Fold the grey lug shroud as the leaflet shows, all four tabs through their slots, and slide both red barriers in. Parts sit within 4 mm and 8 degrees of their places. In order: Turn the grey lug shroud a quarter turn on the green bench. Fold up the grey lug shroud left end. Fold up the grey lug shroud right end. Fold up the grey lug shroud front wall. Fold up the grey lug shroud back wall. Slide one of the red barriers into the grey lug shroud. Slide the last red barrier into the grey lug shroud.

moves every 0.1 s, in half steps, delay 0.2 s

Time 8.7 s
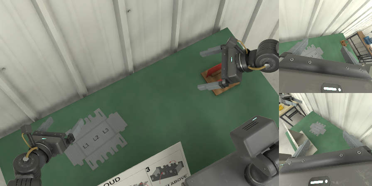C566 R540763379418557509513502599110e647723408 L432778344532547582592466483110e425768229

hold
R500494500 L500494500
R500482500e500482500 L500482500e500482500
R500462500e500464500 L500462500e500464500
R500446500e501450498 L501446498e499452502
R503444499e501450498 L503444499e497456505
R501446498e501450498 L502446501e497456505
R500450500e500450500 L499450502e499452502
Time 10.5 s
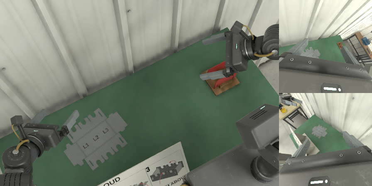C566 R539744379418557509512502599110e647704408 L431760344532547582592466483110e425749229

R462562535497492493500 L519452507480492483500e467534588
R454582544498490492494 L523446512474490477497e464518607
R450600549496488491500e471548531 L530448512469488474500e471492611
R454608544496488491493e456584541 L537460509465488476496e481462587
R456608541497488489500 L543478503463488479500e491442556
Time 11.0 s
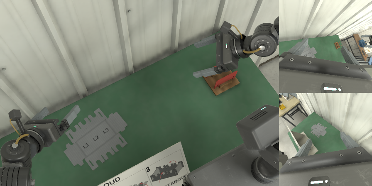C566 R532756385421561504507503600095e639715415 L435751346534552578588454493110e419753247

R459610536497488489494 L545496500464490482500e499438532
R458610540497488489500 L545518500463490484500e502444523
R458614537496488491493 L546532498461490487500e503450525
R459616536496488491500 L546552494459488491500e504456524
R462616535496488491493 L549568490458490495496e503466525
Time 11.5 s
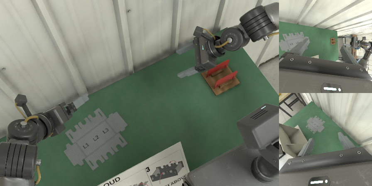C566 R522782395427568494498506600076e629736422 L445749346537568563579441516106e418741256

R464614534497488489500 L546588486457490501500e502470523
R465616533497488489494 L542604482458490507494e504470524
R464616532499490490500 L534616479462490512500e503474521
R467616531498490492495 L528622475467492515500e503478521
R470612529498490492500 L520626475471492517500e503480525
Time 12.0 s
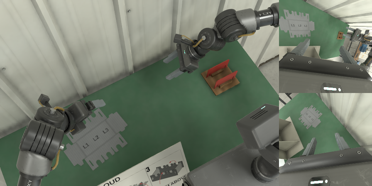C566 R514807402433573486489509599062e620749424 L455766344533584543576449540100e419734261

R475602525498490492497 L516626475474492519496e503482533
R481580519498492492500 L509628478478494520500e501494543
R487556513499494494500 L507626478480494521500
R493528507 L501626479483494520500
L500626481486494519495
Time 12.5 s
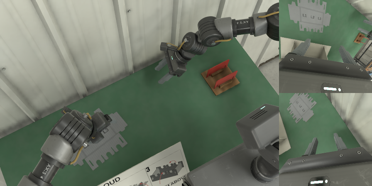C566 R507834409441578479481512597054e607763422 L459798338517596522579473556096e419731270

L497626482490496520500
L496624483491496518500e500552564
L495618485492496516500
L496604488493496515500
L496580491495498511500
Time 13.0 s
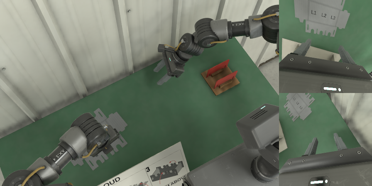C566 R506836409441578478480512597054e607764421 L459825334503599512579490561091e419740283

L497554493496498510497
L498528496499500506497
L501510498
L500500500500500500497
hold
